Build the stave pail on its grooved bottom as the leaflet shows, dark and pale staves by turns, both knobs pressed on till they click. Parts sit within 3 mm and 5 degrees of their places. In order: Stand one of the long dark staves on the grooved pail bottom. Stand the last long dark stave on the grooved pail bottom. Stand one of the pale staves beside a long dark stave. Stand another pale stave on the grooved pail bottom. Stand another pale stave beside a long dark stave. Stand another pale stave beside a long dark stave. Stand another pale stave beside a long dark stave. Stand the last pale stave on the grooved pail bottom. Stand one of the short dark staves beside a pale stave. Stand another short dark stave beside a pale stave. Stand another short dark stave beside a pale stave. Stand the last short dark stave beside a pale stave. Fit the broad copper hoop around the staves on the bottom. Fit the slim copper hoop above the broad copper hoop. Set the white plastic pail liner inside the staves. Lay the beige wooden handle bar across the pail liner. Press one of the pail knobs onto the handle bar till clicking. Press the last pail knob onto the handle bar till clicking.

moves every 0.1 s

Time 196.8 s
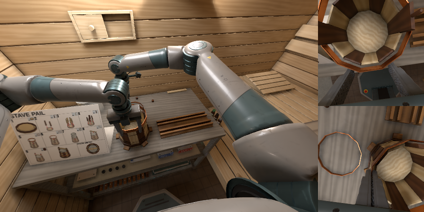C545 R455619372499600499524499403002e538537356 L466621327499600504597500524081e384546311

R504500480e500501500
R504500481e499501500
Re497502500
hold
R502502489 L498498507
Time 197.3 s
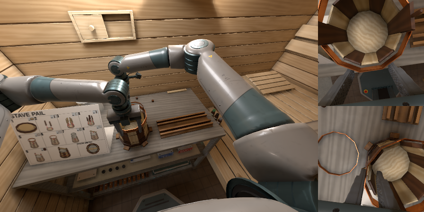C545 R455619370499600499524499403025e538536356 L466621327499600504597500524081e384546311

R502509489 L498505507
R502517490 L498513507
R502527490 L498523508e501512501
R501534490 L498530508e500518501
R501538489e494520500 L498534508e501522501
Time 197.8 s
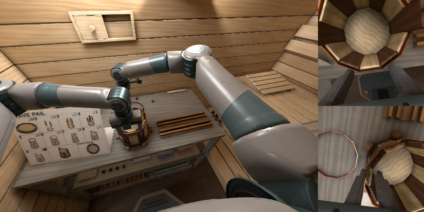C545 R455628370499600498524499403025e538541356 L466630327499600504597500524081e384551312

R502540489e492528500 L498536507e500525499
R502539489 L498535508
R502539489 L499535508
R502535489 L499530508
R502529489 L499524508
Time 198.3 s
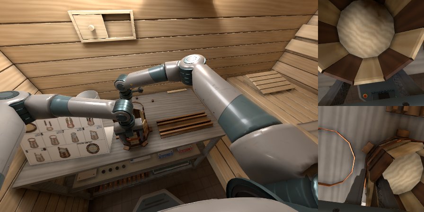C545 R455643370499600498524499403025e536549356 L466645327499600503597500524081e384561312

R502521489 L498517508
R502515489 L498511508
R502509489 L498505508
R501504491 L498502507
R500502496498499499500 L500500502
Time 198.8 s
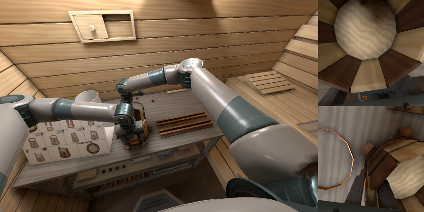C545 R455647370499600499524499403025e535553357 L466649328499600504597500524081e384565312

R499500501499499499500 L502498496
L502498495
R500499501499500500500 L502498495
hold
hold
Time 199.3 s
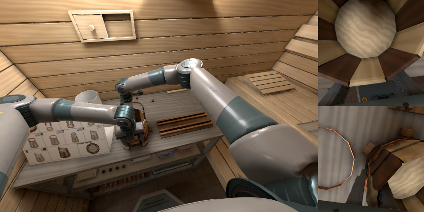C545 R455647370499600498525498403022e535553356 L466648326498600507597500525080e385565312

hold
hold
R501491499500500500508 L500493499
R501481499 L501484498
R501468499 L501471496e498480501
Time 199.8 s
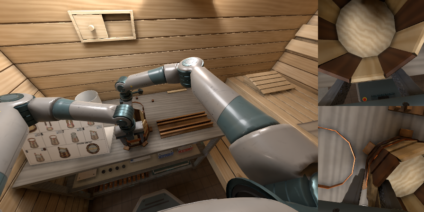C545 R455644370499600498525498403030e535552356 L466645326498600507597500525080e385564312

R501459499 L503459491499500500500e499470502
R501453498 L505448483498500500500
R501450499 L507440475496500499500
R501451498 L508439471495500499500
R501455499 L507443472495500499500
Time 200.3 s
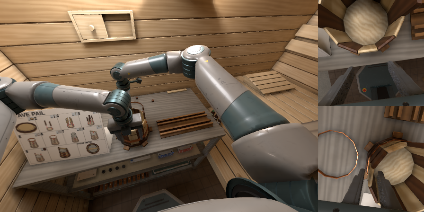C545 R455625371499600498525498403030e537541356 L468623318499600504597500525080e385549312

R502463503500497500500 L506455478
R504475510500493500500 L504469484497500500500
R507489522500484500500 L503483491
R511503534501474500500
R515520542501465500500 L501497498
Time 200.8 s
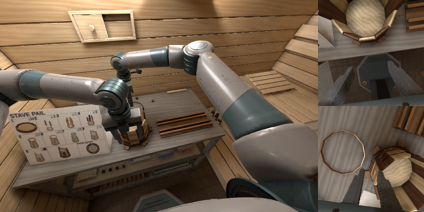C545 R457618379500600498544499410030e538537356 L469613314500600500597500525080e385541312

R519535544501459500500
R520549539502457500500
R520557533502458500500
R519559526502461500500
R518556521502465501500
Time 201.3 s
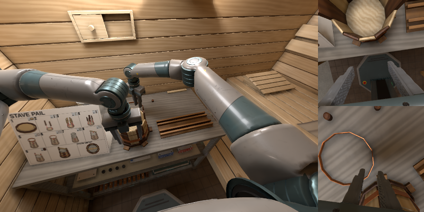C545 R464639393501600499586499449030e539552357 L469613313500600500597500525080e385541312

R514545515502475501500
R511532510502484501500
R506517505
R504507502
hold
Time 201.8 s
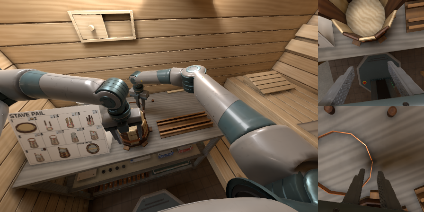C545 R468650397500600500594500466030e540560357 L469613313500600500597500525080e385541312

R501500499500500500500
hold
hold
hold
R500504499
R500510499
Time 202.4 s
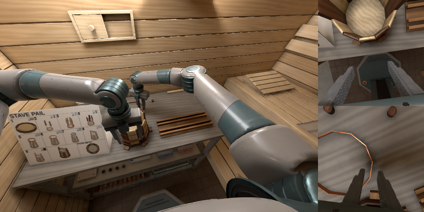C545 R468650397500600500594500466030e540561357 L469613313500600500597500525080e385541312

R500518498
R500522498
R500521498
R500518498
R500511498
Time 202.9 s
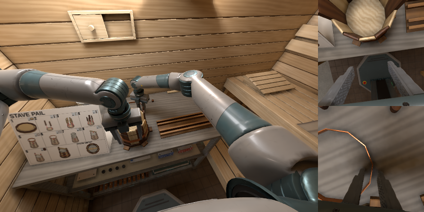C545 R468659397500600500594500466030e538566356 L469613313500600500597500525080e385541312

hold
R501500499500500500500
R501499499
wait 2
R501499499500500500470
hold
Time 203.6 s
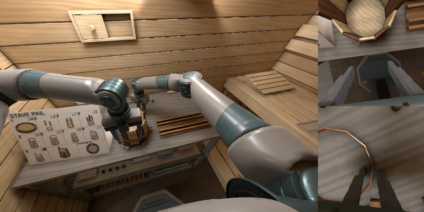C545 R467660397500600500594500466030e538567356 L469613313500600500597500525080e385541312

hold
hold
R500496499 L498500500500502500500
R500491499 L493500502501505500500
R500480499500499500500 L485501506502512500500
